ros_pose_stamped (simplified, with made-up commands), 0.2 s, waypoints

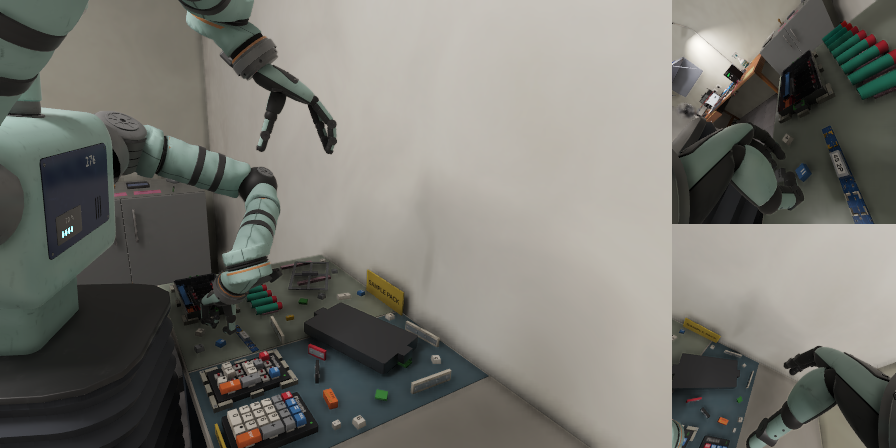R 405 5 1225, 0 0 -100, 100 0 0, 81, tips 13 -10 103, 18 89 104, 3 90 105. L 251 130 836, 1 0 -100, 80 -60 0, 11, tips 14 -23 90, 14 -56 92, 5 -37 63. Base. Camera 391 -612 1297, 12 95 -30, 99 -12 2
right_pose: {position: {x: 0.4046, y: 0.0050, z: 1.2250}, orientation: {x: 0.707, y: 0.707, z: 0.000, w: 0.000}}
right_gripper: {position: 0.0806}
right_thumb: {thumb_x: 0.0126, thumb_y: -0.0103, thumb_z: 0.1033}
right_index: {index_x: 0.0178, index_y: 0.0890, index_z: 0.1043}
right_middle: {middle_x: 0.0034, middle_y: 0.0896, middle_z: 0.1053}
left_pose: {position: {x: 0.2513, y: 0.1298, z: 0.8357}, orientation: {x: 0.894, y: 0.449, z: 0.003, w: 0.001}}
left_gripper: {position: 0.0110}
left_thumb: {thumb_x: 0.0140, thumb_y: -0.0228, thumb_z: 0.0904}
left_index: {index_x: 0.0145, index_y: -0.0560, index_z: 0.0916}
left_middle: {middle_x: 0.0053, middle_y: -0.0366, middle_z: 0.0626}
base: {forward: 0.0000, left: 0.0000, turn_left: 0.000}

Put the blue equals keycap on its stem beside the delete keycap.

right_pose: {position: {x: 0.4049, y: 0.0043, z: 1.2250}, orientation: {x: 0.707, y: 0.707, z: -0.001, w: 0.000}}
left_pose: {position: {x: 0.2498, y: 0.1340, z: 0.8137}, orientation: {x: 0.893, y: 0.450, z: 0.002, w: -0.003}}
left_gripper: {position: 0.0112}
left_thumb: {thumb_x: 0.0140, thumb_y: -0.0225, thumb_z: 0.0904}
left_index: {index_x: 0.0143, index_y: -0.0562, index_z: 0.0920}
left_middle: {middle_x: 0.0053, middle_y: -0.0360, middle_z: 0.0623}
